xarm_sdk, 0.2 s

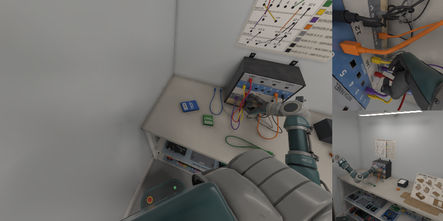R 361 -620 122, 99 12 -8, -6 -12 -99, 11, tips 18 30 107, 17 67 109, 6 44 74, -10 40 67, -22 39 60. Base. Camera 118 -33 633, 54 -21 -82, -37 -93 0
arm.set_servo_cartesian([361.5, -620.3, 122.2, -94.5, -6.1, -82.8])
arm.set_gripper_position(96)
arm.move_thumb(17.7, 29.7, 106.5)
arm.move_index(17.0, 67.4, 108.7)
arm.move_middle(6.4, 43.6, 74.4)
arm.move_ring(-9.7, 40.1, 66.6)
arm.move_little(-21.6, 39.1, 59.6)
base.move(0.0, 0.0, 0.0)

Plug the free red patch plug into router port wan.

arm.set_servo_cartesian([351.3, -618.6, 123.0, -94.2, -6.1, -82.8])
arm.set_gripper_position(80)
arm.move_thumb(17.7, 30.7, 106.5)
arm.move_index(17.6, 65.3, 108.1)
arm.move_middle(5.7, 43.8, 74.4)
arm.move_ring(-9.7, 40.2, 66.1)
arm.move_little(-21.4, 39.1, 59.3)
